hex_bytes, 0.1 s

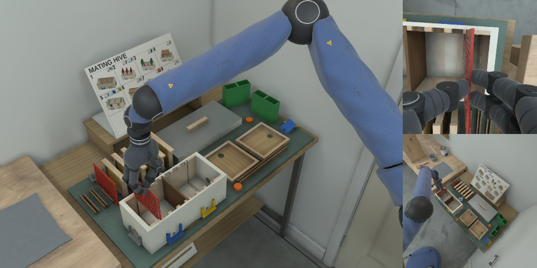R -186 940 819, -5 100 -5, -73 -7 -67, 0, tips 0 -11 176, 15 9 178, -15 9 178. Base. Camera 1189, -1 66 75, 100 1 0

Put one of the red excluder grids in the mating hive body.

8047F487D800800800FFF800800800800800800800800800800800800
